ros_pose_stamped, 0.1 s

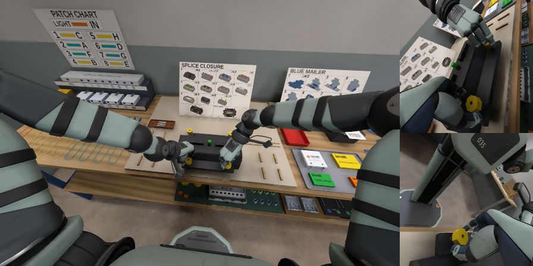R 400 -76 100, -1 -1 -100, -72 70 0, 19, tips 13 17 104, 12 62 105, 5 36 59, -9 34 53. L 402 85 102, 0 0 -100, -83 56 0, 21, tips 12 -16 105, 12 -63 106, 5 -37 59, -8 -34 53. Base. Head 6 49. Camera 133 8 585, 65 7 -75, 10 -99 0
right_pose: {position: {x: 0.3996, y: -0.0762, z: 0.1003}, orientation: {x: 0.388, y: -0.922, z: 0.002, w: 0.004}}
right_gripper: {position: 0.0192}
right_thumb: {thumb_x: 0.0130, thumb_y: 0.0170, thumb_z: 0.1040}
right_index: {index_x: 0.0121, index_y: 0.0619, index_z: 0.1054}
right_middle: {middle_x: 0.0053, middle_y: 0.0357, middle_z: 0.0593}
right_ring: {ring_x: -0.0088, ring_y: 0.0337, ring_z: 0.0526}
left_pose: {position: {x: 0.4018, y: 0.0853, z: 0.1020}, orientation: {x: -0.468, y: 0.884, z: -0.002, w: 0.002}}
left_gripper: {position: 0.0212}
left_thumb: {thumb_x: 0.0124, thumb_y: -0.0159, thumb_z: 0.1046}
left_index: {index_x: 0.0122, index_y: -0.0627, index_z: 0.1059}
left_middle: {middle_x: 0.0051, middle_y: -0.0365, middle_z: 0.0592}
left_ring: {ring_x: -0.0084, ring_y: -0.0340, ring_z: 0.0532}
base: {forward: 0.0000, left: 0.0000, turn_left: 0.000}
head: {pan: 0.103, tilt: 0.851}

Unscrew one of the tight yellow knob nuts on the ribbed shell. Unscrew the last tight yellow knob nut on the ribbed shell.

right_pose: {position: {x: 0.3986, y: -0.0754, z: 0.1011}, orientation: {x: 0.182, y: -0.983, z: 0.002, w: 0.003}}
right_gripper: {position: 0.0200}
right_thumb: {thumb_x: 0.0131, thumb_y: 0.0169, thumb_z: 0.1041}
right_middle: {middle_x: 0.0053, middle_y: 0.0362, middle_z: 0.0610}
right_ring: {ring_x: -0.0088, ring_y: 0.0337, ring_z: 0.0550}
left_pose: {position: {x: 0.4023, y: 0.0860, z: 0.1025}, orientation: {x: -0.265, y: 0.964, z: 0.003, w: 0.003}}
left_gripper: {position: 0.0210}
left_thumb: {thumb_x: 0.0126, thumb_y: -0.0158, thumb_z: 0.1046}
left_index: {index_x: 0.0122, index_y: -0.0626, index_z: 0.1058}
left_middle: {middle_x: 0.0051, middle_y: -0.0367, middle_z: 0.0612}
left_ring: {ring_x: -0.0084, ring_y: -0.0341, ring_z: 0.0550}
